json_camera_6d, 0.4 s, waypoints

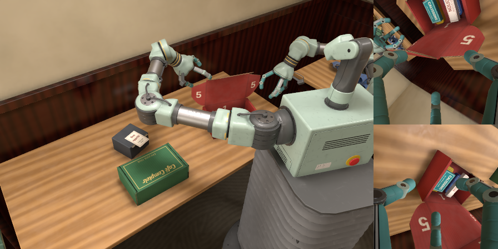R 391 -153 1438, -44 78 45, -83 -16 -54, 74, tips 0 -45 147, 39 21 147, -39 23 147. L 56 -217 1350, 64 28 71, -65 69 32, 99, tips 0 58 147, 50 -29 147, -50 -29 146. Base. Camera 1796, 0 -74 -67
{"right": {"position": [0.391, -0.153, 1.438], "rotation": [0.349, 0.611, -0.711, -0.826, -0.159, -0.541], "gripper": 0.074, "thumb": [0.000, -0.045, 0.147], "index": [0.039, 0.021, 0.147], "middle": [-0.039, 0.023, 0.147]}, "left": {"position": [0.056, -0.217, 1.350], "rotation": [0.406, 0.666, -0.626, -0.648, 0.693, 0.317], "gripper": 0.099, "thumb": [0.000, 0.058, 0.147], "index": [0.050, -0.029, 0.147], "middle": [-0.050, -0.029, 0.146]}, "base": [0.000, 0.000, 0.000]}

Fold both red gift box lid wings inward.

{"right": {"position": [0.381, -0.237, 1.456], "rotation": [0.418, 0.575, -0.703, -0.767, -0.191, -0.612], "gripper": 0.074, "thumb": [0.000, -0.045, 0.147], "index": [0.039, 0.022, 0.146], "middle": [-0.039, 0.023, 0.147]}, "left": {"position": [0.036, -0.219, 1.382], "rotation": [0.239, 0.652, -0.720, -0.747, 0.597, 0.293], "gripper": 0.099, "thumb": [0.000, 0.058, 0.146], "index": [0.049, -0.028, 0.146], "middle": [-0.050, -0.029, 0.146]}, "base": [0.000, 0.000, 0.000]}
